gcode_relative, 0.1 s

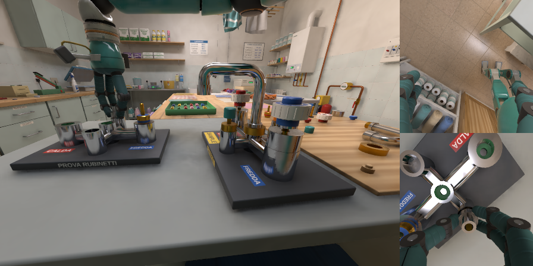R 581 -109 939, 4 2 -100, 96 28 4, 17, tips 0 -17 145, 12 16 146, -12 18 147. L 301 380 1116, 0 0 -100, 0 -100 0, 126, tips 0 75 145, 12 -74 147, -12 -74 147. Base. Head -38 20. Camera 176 -57 1008, 74 -58 -34, -62 -79 0

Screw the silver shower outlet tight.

T1 G91 G1 X-0.5 Y-0.2 Z0.0 A-0.1 B-0.2 C-12.7 S1.9
